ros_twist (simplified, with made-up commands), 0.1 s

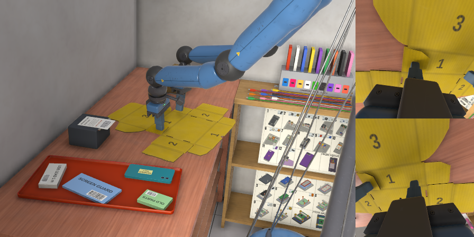R 591 -81 41, 1 12 -99, 1 -99 -12, 0. L 592 81 19, 1 -18 -98, 1 -98 18, 0. Base. Camera -99 1320 725, 40 -81 -43, -89 -46 4

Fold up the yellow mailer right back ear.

right_twist: {linear: {x: 0.003, y: -0.266, z: 0.008}, angular: {x: -0.28, y: 0.06, z: 0.01}}
right_gripper: {position: 0.000}
left_twist: {linear: {x: 0.000, y: 0.000, z: 0.000}, angular: {x: 0.00, y: 0.00, z: 0.00}}
left_gripper: {position: 0.000}
cmd_vel: {linear: {x: 0.000, y: 0.000}, angular: {z: 0.00}}
